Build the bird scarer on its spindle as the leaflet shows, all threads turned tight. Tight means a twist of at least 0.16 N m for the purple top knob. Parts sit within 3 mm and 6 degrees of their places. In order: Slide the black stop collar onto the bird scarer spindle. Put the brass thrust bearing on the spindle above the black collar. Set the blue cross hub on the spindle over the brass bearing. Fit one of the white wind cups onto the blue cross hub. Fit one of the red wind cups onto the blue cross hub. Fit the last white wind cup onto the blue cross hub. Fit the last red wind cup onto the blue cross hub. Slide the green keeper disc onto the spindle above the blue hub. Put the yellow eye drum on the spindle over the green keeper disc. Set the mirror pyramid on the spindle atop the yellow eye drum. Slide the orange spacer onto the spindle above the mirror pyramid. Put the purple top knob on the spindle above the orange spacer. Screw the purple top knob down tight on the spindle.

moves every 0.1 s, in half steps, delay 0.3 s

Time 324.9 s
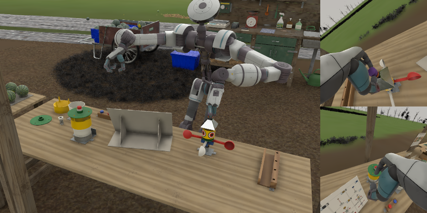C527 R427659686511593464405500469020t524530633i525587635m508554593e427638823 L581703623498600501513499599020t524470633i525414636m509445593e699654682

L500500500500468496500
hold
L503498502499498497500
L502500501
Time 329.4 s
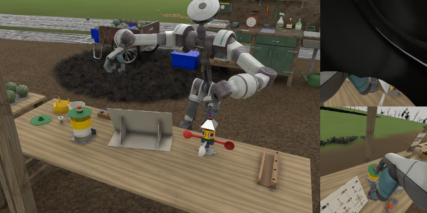C527 R427659686512593464405500469020t524530633i525587635m508554593e427638823 L579704623500600500550500414015t525467633i526418636m509445580e671658668

L502498501498402503500t500499500i500499500m500501507
L502498501498410503500m500500507e574468544
L503500499501418503500m500500508
L503500499499422502500m500500507
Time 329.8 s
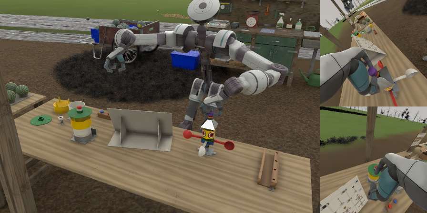C527 R427659686512593464405500469020t524530633i525587635m508554593e427638823 L580704623502600501597498474021t525471633i525414636m509445580e692654678

L502500501499426502500
L501500503497426501500m500500503
L502500504498426499500
L501500503498426499500
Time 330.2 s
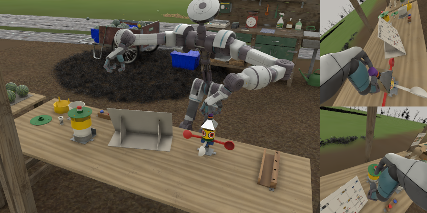C527 R427659686512593464405500469020t524530633i525587635m508554593e427638823 L580704623501600501594499533020t524470633i525414636m509446590e703649684

L502502501498420499500
L501502503498412499500
L501500503499406497500
L499500502499396497500e423532454
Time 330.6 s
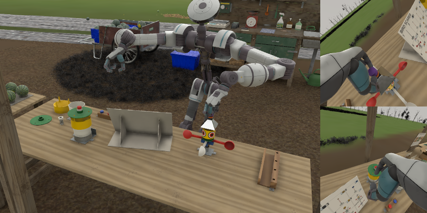C527 R427659686512593464405500469020t524530633i525587635m508554593e427638823 L581703623500600501565499576019t524469633i525414636m509446592e705649685

L499500502499394494500
L498500503499408494500
L498500503499434494500
L501500503500464496500
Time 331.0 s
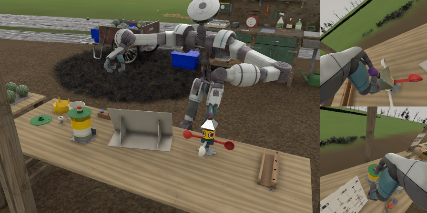C527 R427659686511593464405500469020t524530633i525587635m508554593e427638823 L581704623498600502505499600019t524469633i525414636m509446592e695654680

hold
L502500501
hold
Lt499498501i500503500
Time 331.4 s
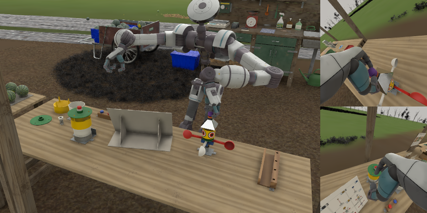C527 R427659686512593465405500469020t524530633i525587635m508554593e427638823 L581703624498600500457499590019t524470633i525414636m509446592e682659673

Lt500495501i501505500
L500500500500502500500i501505500
Lt500500499i501505500
L501500498500508500500t500502500i500502500
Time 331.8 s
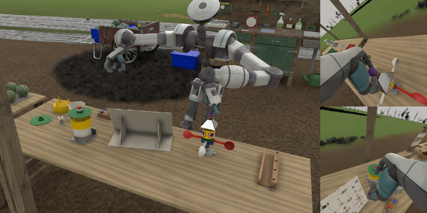C527 R427659686511593464405500469020t524530633i525587635m508554593e427638823 L581703624499600501456499590019t524469633i525415636m509446592e681660673

L501500498500524500500t500499499i500502499
L501500498500548500500t500495498i500504497m500500496e548476518
L501500498499578502500t501493497i501506497
L501498498501602503500m500500496
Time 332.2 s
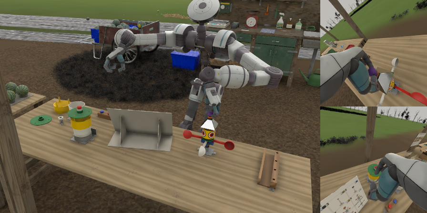C527 R427659686512593464405500469020t524530633i525587635m508554593e427638823 L581703624499600500458499591015t524468634i526419636m509446592e682660673

L502496497500606504500t500494498i501507498m500500496
L499498497500600504500m500500496
L499498497500590504500m500500496
L499496497501582506500m500500496e533476523
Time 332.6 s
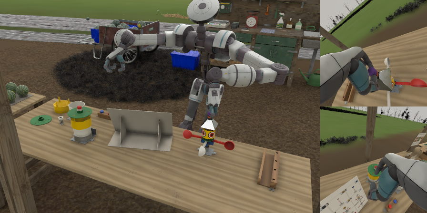C527 R427659686512593464405500469020t524530633i525587635m508554593e427639823 L581704623501600501507499600013t525466633i526420635m509446589e694654679

L499496497501578506500
L498496496501576506500m500500496
L498498499501574503500
L497498498501572503500
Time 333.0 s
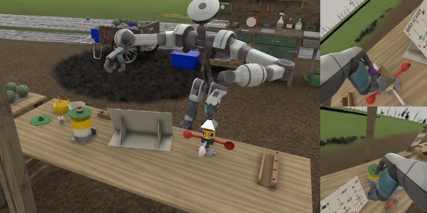C527 R427659686512593465405500469020t524530633i525587635m508554593e427639823 L581704623501600500566499575012t525465633i526420635m509445583e704650685

L497498498502574501500m500499498
L498498499502580501500
L497498498502586501500
L497498501502596501500
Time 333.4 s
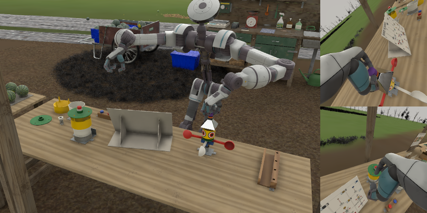C527 R427659686511593464405500469020t524530633i525587635m508554593e427638823 L580704623500600500595500532012t525465633i526420635m509445580e703650685

L497498501502606501500
L496498502503614499500e388526445
L496498502501618498500
L496496502501604498500
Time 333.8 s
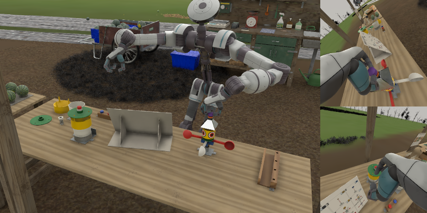C527 R427659686511593464405500469020t524530633i525587635m508554593e427638823 L580704623499600499596500473013t525465633i526420635m509444578e693656678

L498496503501582498500
L499496502499552497500
L499496502500524496500
hold
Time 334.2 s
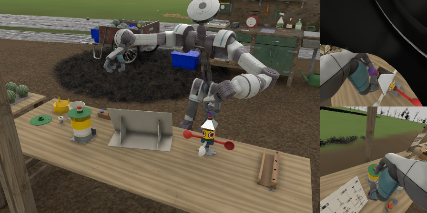C527 R427659686511593465405500469020t524530633i525587635m508554593e427638823 L579704623498600500550501413012t525465633i526420635m509444578e672660669

hold
hold
hold
hold
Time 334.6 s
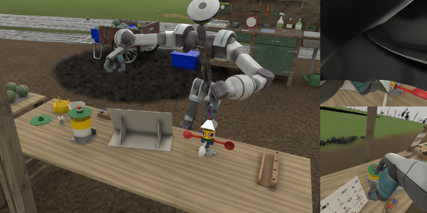C527 R427659686511593464405500469020t524530633i525587635m508554593e427638823 L579704624499600501528501404013t525465633i526420635m509444578e665661667

L499494502
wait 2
Lt499495498
Lt500498499i501503498
L500496500500494500500t500500499i500499500
L500496500500476500500t500501500e523492505
L500496500500454500500
L501496498498424499500t500501500i500499500
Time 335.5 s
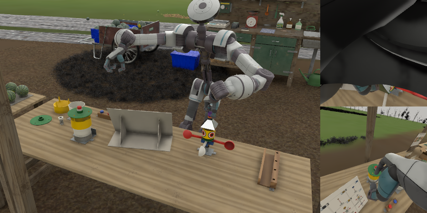C527 R427659686511593465405500469020t524530633i525587635m508554593e427638823 L579704624500600501528501404013t525466634i526420636m509444578e665661667

L504498498498398499500t500501499i500498500
L507498497500384500500t500504500i499496500e617478551
L507500500501384503500
L504498500501394503500t501503499m500500501
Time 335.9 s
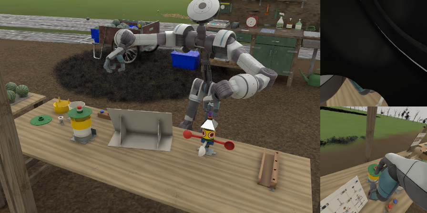C527 R427659686512593464405500469020t524530633i525587635m508554593e427638823 L579703623500600500556500417016t524468634i526419636m509444578e673660669

L503502502499406502500t500499499i500499499m500501507
L503502499499414502500m500502509
L503502499499420502500m500502509
L503502502499422502500m500500507
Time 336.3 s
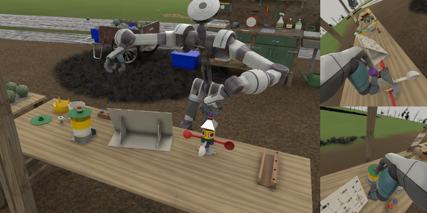C527 R427659686512593464405500469020t524530633i525587635m508554593e427638823 L580703623501600501598499482021t524471634i525415636m509444578e694655679

L503500502497424501500m500499505
L503500502497426501500
L502502501498426499500m500500502
L501504503498422499500
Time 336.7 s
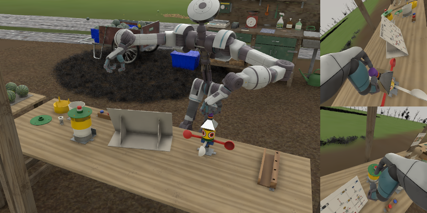C527 R427659686512593464405500469020t524530633i525587635m508554593e427638823 L580703623501600502592499539019t524470633i525414635m509447589e703651685

L501504503499416497500m500500501
L501502503499410497500
L501500503499402497500e436530459
L501502503499392497500
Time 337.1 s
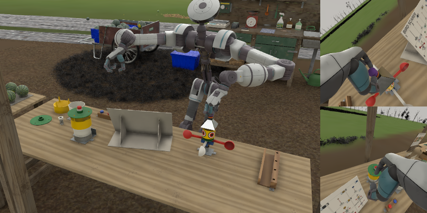C527 R427659686512593464405500469020t524530633i525587635m508554593e427638823 L581703623499600501560499580019t524470633i525414635m509446592e704651685

L501500503499400494500
L498500503499420494500
L499500502499448494500e441518474
hold
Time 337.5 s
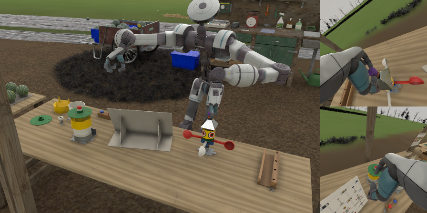C527 R427659686511593465405500469020t524530633i525587635m508554593e427639823 L581703624498600501495499600019t524470633i525414635m509446593e693657679

L503500502500494496500
L503502502
hold
Lt500496500i501503500
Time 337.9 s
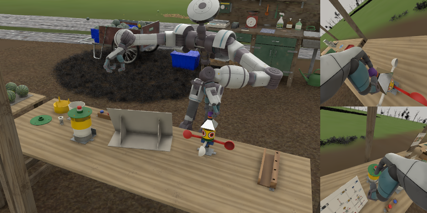C527 R427659686512593464405500469020t524530633i525587635m508554593e427638823 L581703624498600500457499590019t524470633i525414635m509446593e682661673

L498502499500502500500t500495500i501505500
hold
L501500498500502500500t500502500i500505500
L501498498500516500500t500501500i500501500
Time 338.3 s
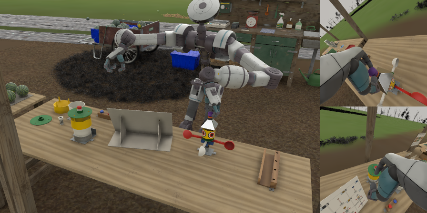C527 R427659686511593464405500469020t524530633i525587635m508554593e427638823 L581703624500600500457499590018t524469633i525415635m509446593e681661673

L501500498500534500500t500498499i500503499m500500498
L501500498499564502500t501494498i501504498m500501496
L501500498501592503500t500493498i501505498
L502498497501604503500t500493498i501507498m500500496
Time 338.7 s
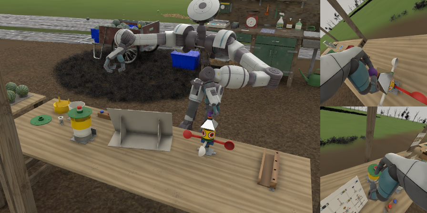C527 R427659686512593464405500469020t524530633i525587635m508554593e427638823 L581703624500600501461499592015t524468633i526419635m509446593e682661674

L502498497500602504500m500500496e578454545
L499498497500596504500t500493498m500500496
L499498497501586506500m500500496
L499498497501580506500m500500496
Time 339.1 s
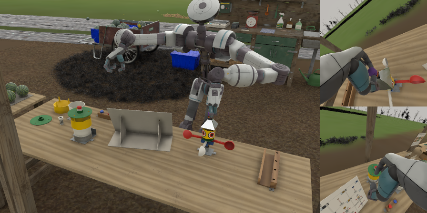C527 R427659686512593464405500469020t524530633i525587635m508554593e427638823 L581703624501600501516499599013t525466633i526420635m509447589e696655680

L499498497501576506500e512486507
L498498496502574504500i501507497m500500496
L498498496502574504500
L497498498501576503500
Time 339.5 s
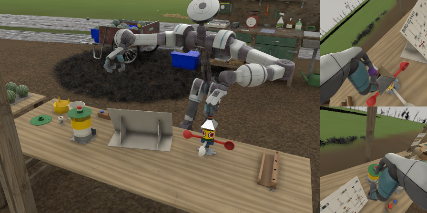C527 R427659686512593464405500469020t524530633i525587635m508554593e427638823 L581703623501600500571499570012t525466633i526420635m509446583e705650686

L497498498501580503500m500498499
L497498498502584501500e449520468
L496498500502590501500
L496498500502602501500e413522450
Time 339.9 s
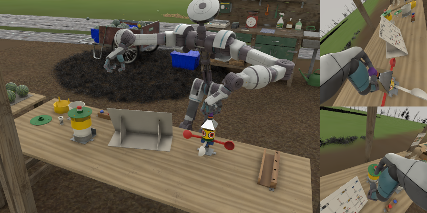C527 R427659686511593464405500469020t524530633i525587635m508554593e427638823 L580704623500600500597500525012t525466633i526420635m509446580e703650684

L494500501502612501500
L494498501503616499500
L495498504501612498500e385512451
L496498502501592498500
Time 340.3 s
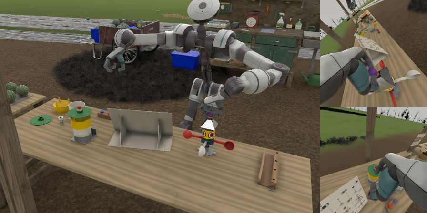C527 R427659686511593464405500469020t524530633i525587635m508554593e427638823 L580704623499600499593500462013t525465633i526419635m509444579e691655677

L498496503502564497500
L498496503500532496500
L499496502499512497500
hold
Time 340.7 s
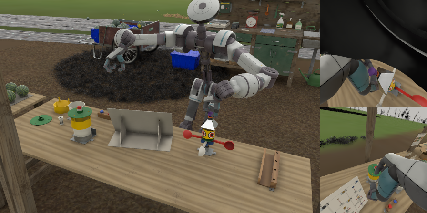C527 R427659685511593465405500469020t524530633i525587635m508554593e427639823 L579704623498600500542501409013t525465633i526420635m509444579e670658668

hold
Lt500496499i501505498
L499498502501494498500t500499500i500501500
L499498502501476498500t500501500i500499500
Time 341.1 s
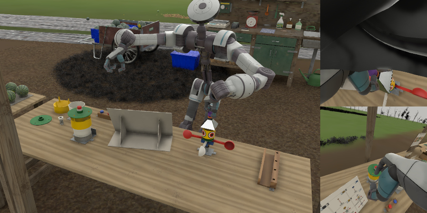C527 R427659686511593464405500469020t524530633i525587635m508554593e427638823 L579704624499600500528501404013t525466633i526420635m509444579e666658666

L500498500500454500500
L501500498500424500500t500501499i500499499e573492527
L501498498500398500500i500499500
L506498499500384500500t500504500i499496500
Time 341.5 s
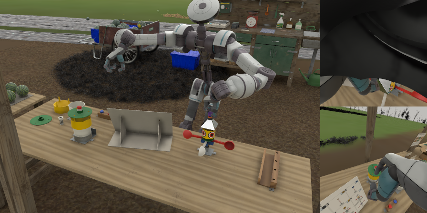C527 R427659686512593464405500469020t524530633i525587635m508554593e427638823 L579704624500600501539501408015t525467634i526419636m509444579e667658667

L507500500500384500500e615470554
L504498500499394502500t501503500i500498500
L503498499498406503500t500499500i500499500m500501506
L502498501498414503500m500502509
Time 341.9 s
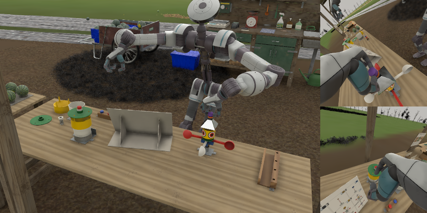C527 R427659686512593465405500469020t524530633i525587635m508554593e427638823 L580704623502600501589499455019t524470633i525416636m509444579e684656674

L502500501499420502500m500502509
L503502502499426502500m500500507
L503500502499428502500m500499505
L503500502499426502500
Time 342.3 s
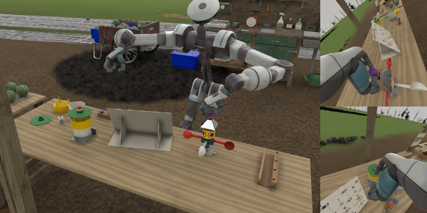C527 R427659686512593464405500469020t524530633i525587635m508554593e427639823 L580703623501600501598499519019t525470633i525414636m509446586e700650682

L501500503498424499500m500500502
L502502501498424499500
L502502501498418499500
L501500503499410497500
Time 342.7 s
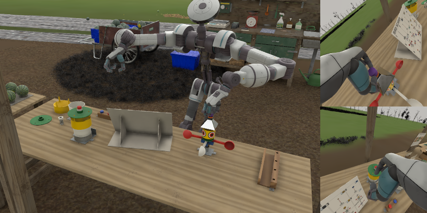C527 R427659686512593464405500469020t524530633i525587635m508554593e427639823 L581703623499600502575499566019t525469633i525414636m509445592e705648686

L501500503500402496500
L499500502499392494500
L498502503499398494500e406534450
L498500503499418494500
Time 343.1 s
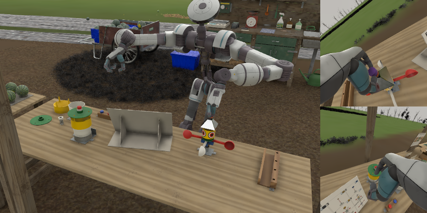C527 R427659686511593464405500469020t524530633i525587635m508554593e427639823 L581703624498600502525499597019t525469633i525414636m509446593e701651683

L499498502499446494500
L501502503500474496500
hold
hold
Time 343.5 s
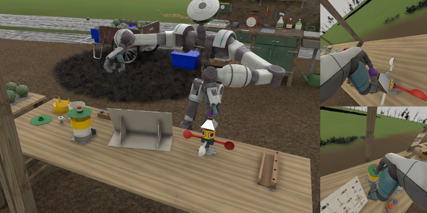C527 R427659686511593464405500469020t524530633i525587635m508554593e427638823 L581703624498600501462499593019t525469633i525414636m509446593e686657675

hold
hold
L500502500
L500504500
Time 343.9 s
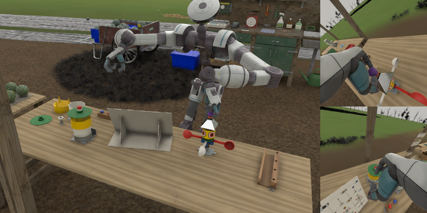C527 R427659686511593464405500469020t524530633i525587635m508554593e427638823 L581703624499600501456499590019t525469633i525414636m509446593e681659673

hold
L501502498
hold
hold
